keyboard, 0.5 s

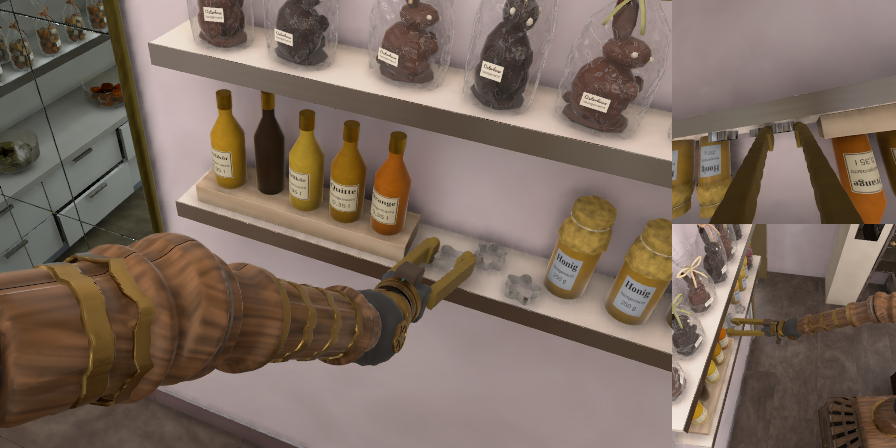R 221 675 720, 49 36 79, -85 0 53, 42. Camera 701, 3 64 76, 100 -4 0

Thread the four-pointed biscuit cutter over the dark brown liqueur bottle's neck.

> a37 r34 s41 i2 q1 l1 x4
